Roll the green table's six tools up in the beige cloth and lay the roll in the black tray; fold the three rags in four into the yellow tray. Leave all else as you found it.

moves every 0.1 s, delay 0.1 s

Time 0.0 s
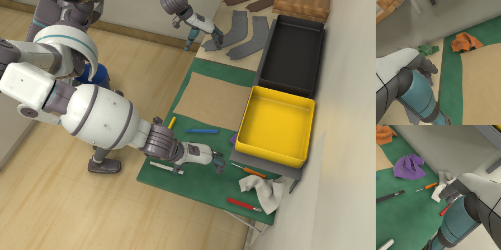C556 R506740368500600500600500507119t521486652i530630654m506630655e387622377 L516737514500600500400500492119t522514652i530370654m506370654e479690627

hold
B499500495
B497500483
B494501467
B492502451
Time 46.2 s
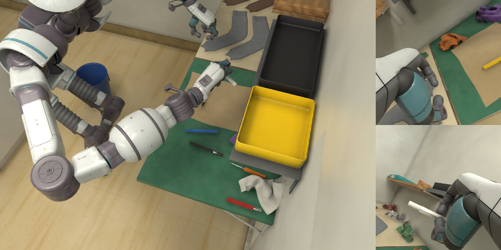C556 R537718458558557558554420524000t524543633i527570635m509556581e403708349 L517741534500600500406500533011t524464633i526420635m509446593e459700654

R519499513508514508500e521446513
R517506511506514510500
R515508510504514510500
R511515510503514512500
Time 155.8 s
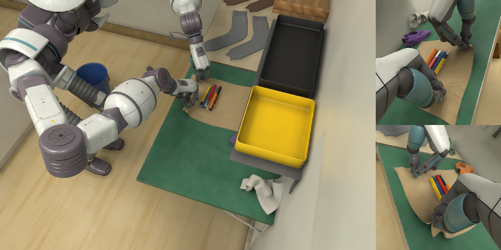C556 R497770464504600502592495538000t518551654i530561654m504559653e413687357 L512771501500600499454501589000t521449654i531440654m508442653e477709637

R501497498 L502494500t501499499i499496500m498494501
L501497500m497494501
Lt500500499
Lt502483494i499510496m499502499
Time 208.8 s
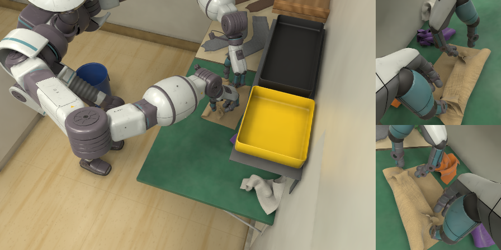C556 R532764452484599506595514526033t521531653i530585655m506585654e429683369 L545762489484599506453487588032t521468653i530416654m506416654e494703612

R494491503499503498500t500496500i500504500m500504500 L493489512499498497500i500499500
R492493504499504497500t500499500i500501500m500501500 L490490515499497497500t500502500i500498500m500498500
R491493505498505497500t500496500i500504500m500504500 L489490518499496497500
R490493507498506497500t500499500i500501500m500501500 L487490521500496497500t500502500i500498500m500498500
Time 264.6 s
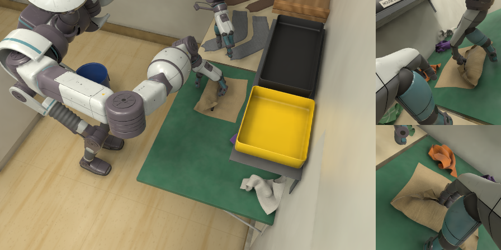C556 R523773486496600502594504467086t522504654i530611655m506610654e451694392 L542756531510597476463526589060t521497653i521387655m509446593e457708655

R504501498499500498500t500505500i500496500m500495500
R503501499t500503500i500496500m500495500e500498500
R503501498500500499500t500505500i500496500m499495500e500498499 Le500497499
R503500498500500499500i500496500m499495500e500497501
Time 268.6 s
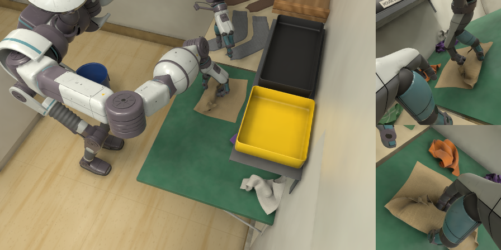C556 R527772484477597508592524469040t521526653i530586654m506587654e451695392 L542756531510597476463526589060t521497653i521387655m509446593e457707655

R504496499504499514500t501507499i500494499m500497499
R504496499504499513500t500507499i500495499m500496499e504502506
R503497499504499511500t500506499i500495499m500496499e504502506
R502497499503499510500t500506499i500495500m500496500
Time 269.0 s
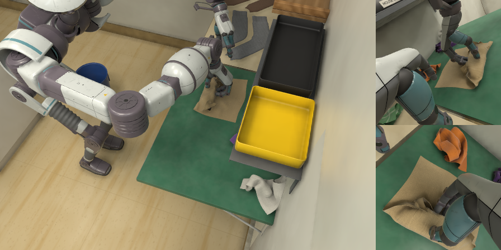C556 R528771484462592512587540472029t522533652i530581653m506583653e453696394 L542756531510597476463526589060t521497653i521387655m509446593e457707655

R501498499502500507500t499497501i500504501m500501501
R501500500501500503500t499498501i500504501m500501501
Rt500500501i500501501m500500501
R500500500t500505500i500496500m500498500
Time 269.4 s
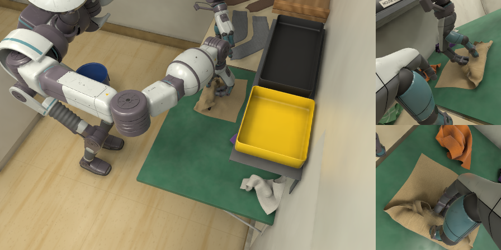C556 R528770484456589514585546473030t521532653i530583654m506583654e454697396 L542756531510597476463526589060t521497653i521387655m509446593e457707655

R500500500t500500501i500501500m500500501
Rt500502500i500499500m500499500
Rt500497500i500503500m500501500
hold
hold
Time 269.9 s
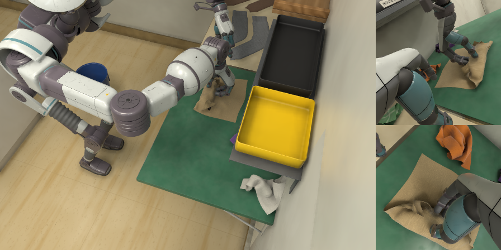C556 R528770484456589514585546473029t522533653i530583654m506583655e454697396 L542756531510597476463526589060t521497653i521387655m509446593e457707655

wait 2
Li500499500
Lt500501500i501497500m500500504
Lt500506500i503492500m499498522
Lt501512500i506489500m497475548
Lt501514499i507487499m497435555
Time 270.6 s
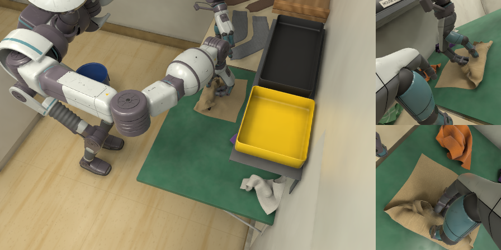C556 R528770484456589514585546473030t522532653i530583654m506583655e454697396 L542756531510597476463526589066t521501653i523382655m508446606e457707655

Lt501510498i506491498m498435538
Lm500454514
Lm501477501
Lm500488500
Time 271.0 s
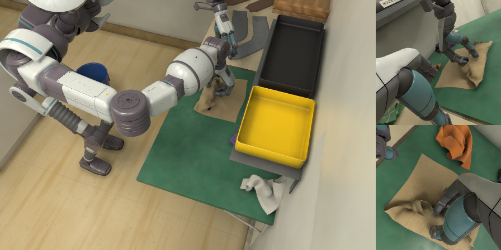C556 R528770484456589514585546473030t522532653i530583654m506583655e454697396 L542756531510597476463526589115t522513652i530375655m506380655e457707655

hold
Rt500499500i500502500m500502500 Lt500498501i500497499m500500499
R500498500 Lt500499501m500501500
R500495500500499499500t500498500m500502500 L501500499t500497501i500498499m500503500
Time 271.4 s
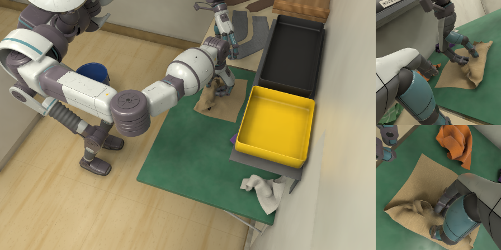C556 R528770484456589514585546473031t521532653i530584654m506584655e454697396 L542756531510597476463526589119t522513652i530376655m506372654e457707655

R501490499499498497500t500498500i500502500m500502500 L501500498500501500500i500498499
R502487499498498496500t500498500 L502500497501502500500t500496501i500497499
R502484499498497495500t500497500i500503500m500503500 L503501496501503499500t499498501i500497499m500499500
R502484499498497494500i500502500m500502500 L504501495501503499500t500494501m500501500
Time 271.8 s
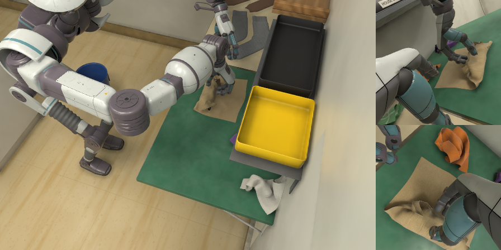C556 R529765484461591511588541475036t521530653i530587654m506587655e453694395 L543756530510597477466525590113t522509653i530378656m506373655e459707654

R503485498498496494500t500496500i500503500m500503500 L504501494501504499500t500499500i500495499
R503487498499496494500t500498500i500501500 L504501492501504499500t500497500i500498499m500505500
R503491498499495494500t500497500i500502500m500503500e495493494 L505501492502505499500m500505500
R503495497500495495500e495493494 L506501492502505499500i500503500m500505500
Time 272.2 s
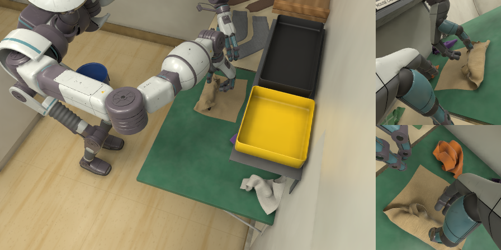C556 R530760483468594507592533479042t521527653i530589654m506589655e451691393 L544756527510597477470525592111t522507653i530376655m506376655e463708651

R504498496500494495500e495498493 L506501491502505499500t500499500i500503500m500505500
R505499494500492495500i500501501e495502492 L507502490502505499500t500498500i500503500m500505500
R504500492501490495500e493503489 L507502489502506499500t500504500i500503500m500505500
R505501491501489495500i500501500e491506486 L507502489502507499500t500506499i500503499m500505500
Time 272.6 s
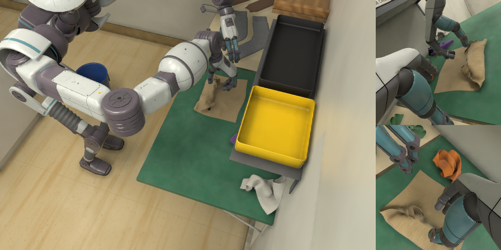C556 R532759481474596504596526489045t521525653i530591655m506591655e449690389 L547757523510597479478522595102t522504654i530380655m506382655e468708646

R505501489500487494500e490506485 L507502490502507499500m500504500
R505501487500486494500t500499501m500501500e489507484 L508502489502507499500i500503500m500504500
R506501486500484494500e488508483 L508503489502507499500i500505500m500503500
R506501485500483494500t500499500e488507484 L508502488502507498500i500506500m500504500
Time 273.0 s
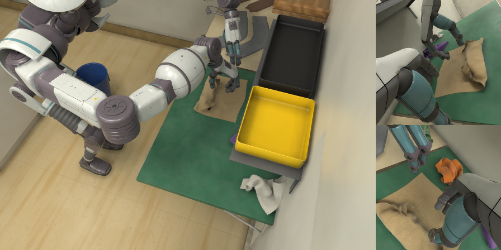C556 R534760476481598499598519507046t521525653i530591654m506591655e445693383 L550758519509598481489520597105t521510653i530384655m506387655e474709640

R506502484500482494500 L508502488502507498500
R506501483501482494500 L508502488502507498500i500505500m500504500
R506502483501482494500 L507504489503507499500t500497501i500502500m500501500
R506502482500481494500 L507503489503506499500t500490502i500505500m500502499
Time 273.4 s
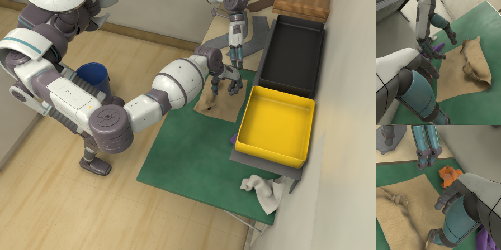C556 R537760469491599496594510533047t521524653i530591654m506592655e440697377 L553759514509598483499517599099t521510653i529390655m506391655e479709634

R506502482500481494500 L508503489502506499500t500497500i500502500m500502500
R506502482500481495500i500501500e488509487 L508503489502507498500t500496499i500505500m500505500
R506503482500481495500 L507503490502507498500t500496499i500505500
R506502483500482494500 L507503490502506499500t500492499i500505500m500505500
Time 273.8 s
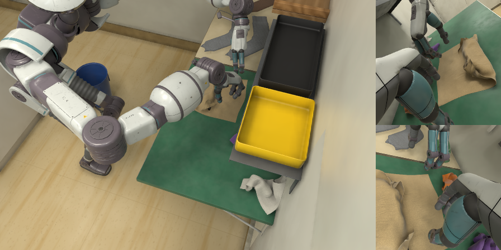C556 R540761462500600494582503558047t521524653i530592654m506592655e435702372 L556760510510598485509514599089t522504653i529394655m506395654e484710627

R506503483500483495500 L506503490502506499500t500490500i500504500m500504500
R505503484499483495500t500499500m500501500 L506503490502506499500t500489500i500504500m500504500e510498485
R505503486499484496500 L506503492502505498500t500489500m500504500
R504503487500485496500 L505503493502505498500t500488500i501504500m500504500
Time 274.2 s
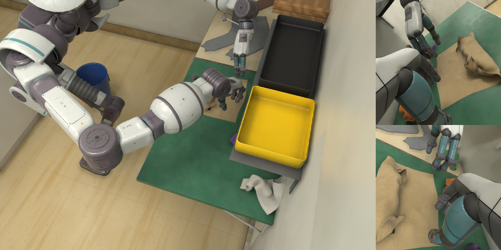C556 R543762455509599495565498576048t521524653i530592654m505592655e432708369 L559761506510599487518511598072t522492653i529400655m506400654e489710621

R504503488500486497500e497510498 L504504494501505499500t500499500i500501500m500501500
R503503490500488497500i500501500 L504504493501504499500t500494500i500507500m500504500
R503503492500490497500 L504504494501504499500t500499500i500502500m500502500
R502503494500492498500 L503504496501503499500t500495500i500504500m500505500
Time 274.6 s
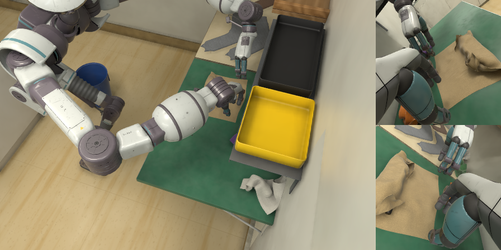C556 R545763451515599497549495587049t521523653i530593655m505593655e431712368 L561763503511599488524509597061t522485653i530404655m506403654e491711617

R502504496500494499500 L502504497501503499500t500495500
R501503499500495500500 L501504497
R500505500500496500500 L501505498500502500500t500495500
R501506500500497500500 L501506499500502499500t500496500i500504500m500502500
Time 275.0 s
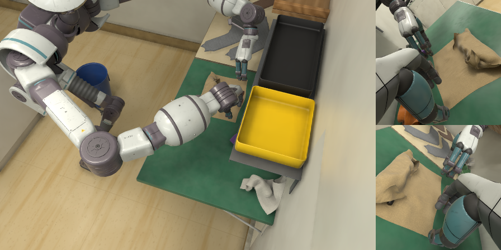C556 R545765449516599499541494591049t521523653i530593655m505593655e432715369 L562765502511599489528508596052t522480653i530406655m506407654e492712614

R501508500500497500500 L501507499501502499500t499500500i500501500m499500500
R501508500500497500500 L501508498501502499500t499500500m500499500
R500508500500498500500 L501509498i500498500
R500508500500498500500 L501509498500502500500
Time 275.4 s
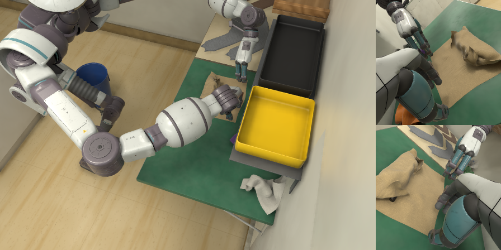C556 R546768449517599500537494593049t521523653i530593655m505593655e432717370 L562768501512599489531507595050t521478653i530408655m506407654e493713613

R500508500500498500500 L501508498
R501508500500498500500e501502501 L501508499500501499500
R501507500500498500500 L501507499500501499500e501498499
R500506500500498500500 L501506500e502499497
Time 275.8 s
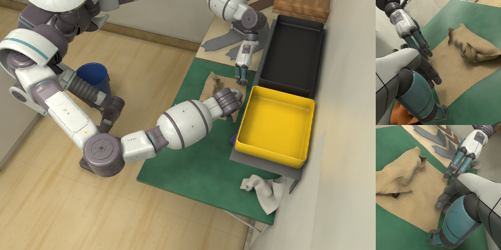C556 R546771449517599500534494594049t521523653i530593655m505593655e433719370 L562771501513599489533506594051t521478653i530407655m506406654e493714612

L501504499500501500500
R500503500
L499502500
hold
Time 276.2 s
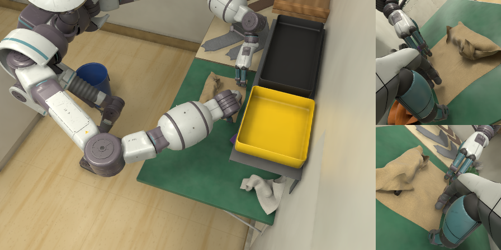C556 R546773449517599500533494594049t521523653i530593655m505593655e433719370 L563773500512599489534506594051t521478653i530407655m506406654e493715612

hold
hold
hold
R499502500 L500502500
R498504500 L499504501
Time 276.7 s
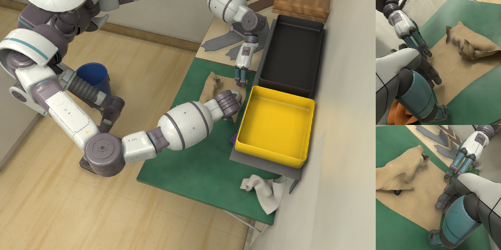C556 R546773449517599500533494594049t521523653i530593655m505593655e433719370 L563773500513599489534506594051t521478653i530407655m506406654e493715612

R498505500 L499506501
R499504501 L499505501
R499504501 L499505500
Rt502499501
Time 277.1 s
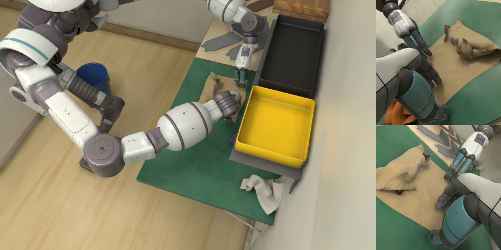C556 R545774450517599500533494594049t519523653i530593655m505593655e433720370 L562775501513599489534506594051t520478653i530407655m506406654e493715612

R500503500 Lt502499500
L501503500500500500500
Rt504499500 L500503499
R501503501t504499500 L499503498
R502503503 L499503496t503499500
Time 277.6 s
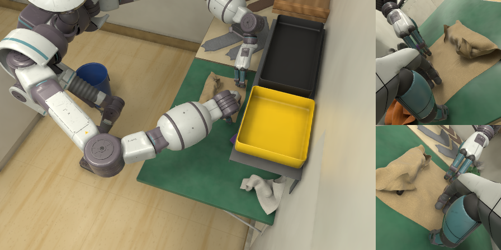C556 R545774450517599500533495594049t520523653i530593655m505593655e433720370 L562775501513599489534506594051t520478653i530407655m506406654e493715612

R502503505t504499500 L499503495
R502503506t504501500 L498503494
R502503506t505503500 L498503493t503496500
R502503505 L498503494t503495500
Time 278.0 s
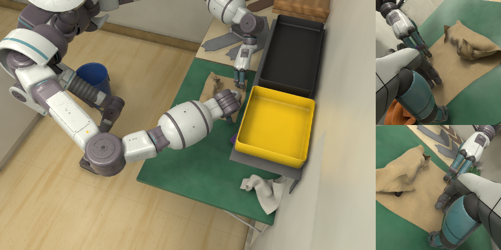C556 R546774451517599500533495594054t521519653i530593655m505593655e434720371 L561775499513599490534505594053t521480653i530407655m506406654e494715611

R501503504t504505500 L499503496t503494500
Rt503506500
Rt503507500 L500503498t502494500
Rt503507500 Lt502494500
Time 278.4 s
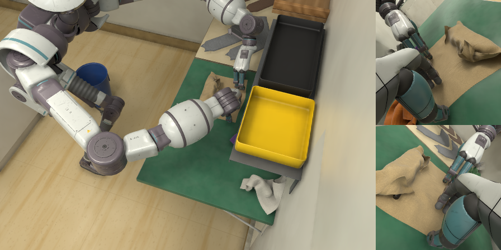C556 R546774452516599500533495594053t522519653i530593655m505593655e434720372 L561775498513599490534505594052t522479653i530407655m506406654e494715611

Rt502507500
Rt502507500
R501504501 L500503498500500501500
R502504502500500501500 L500504498502500501500
R502504503t501506499 L500504496503500501500t501496499
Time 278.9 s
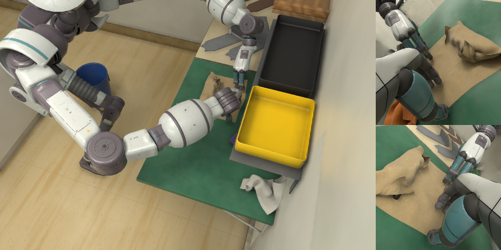C556 R546774452516599499533495594050t523522654i530593655m505593655e435719372 L561775497513599490534505594049t522476654i530407655m506406654e494715610

R502503504500500501500 L499504496502499501500
R502503504 L499503495501499501500
R503503505t500503500 L499502495
R502503505t500502500 L499502494t501497500
